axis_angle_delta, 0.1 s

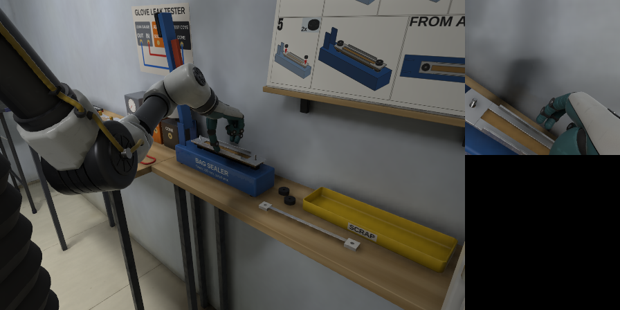R 545 -385 105, 9 -7 -99, 76 -63 11, 50, tips 15 14 124, 24 79 126, 6 80 125, -10 40 66, -22 39 59. Base. Camera -237 -477 424, 91 9 -41, 8 -100 -3

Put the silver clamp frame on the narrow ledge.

position: 0.0 0.0 -1.0; rotation: 0.72 -0.47 -0.52 0.1; gripper: 5.0; thumb: 0.0 0.0 0.0; index: 0.0 0.0 0.0; middle: 0.0 0.0 0.1; ring: 0.0 0.0 0.0; little: 0.0 0.0 0.0
base: 0.0 0.0 0.0
